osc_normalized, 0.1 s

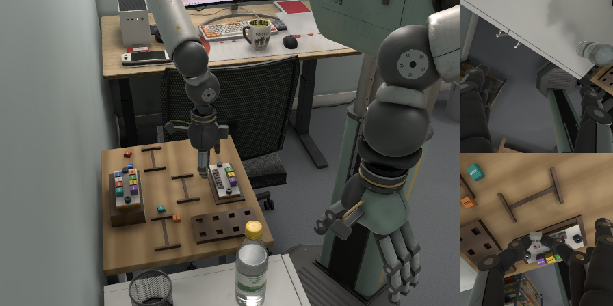R 382 -203 892, 0 0 -100, -72 -70 0, 12, tips 0 -16 145, 23 86 141, 0 14 147, -23 83 143. L 484 309 1094, 0 0 -100, 0 -100 0, 126, tips 0 76 145, 23 -74 147, 0 -74 147, -23 -74 147. Camera 935 525 1629, -53 -60 -60, -76 65 1

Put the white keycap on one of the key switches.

[-0.084, -0.004, -0.018, -0.004, -0.008, 0.195, 0.99, 0.000, 0.000, 0.000, 0.000, 0.000, 0.000, 0.000, 0.000, 0.000, 0.000, 0.000, 0.000, 0.000, 0.000, 0.000, 0.000, 0.000, 0.000, -1.00, 0.000, 0.000, 0.000, 0.000, 0.000, 0.000, 0.000, 0.000, 0.000, 0.000, 0.000, 0.000]
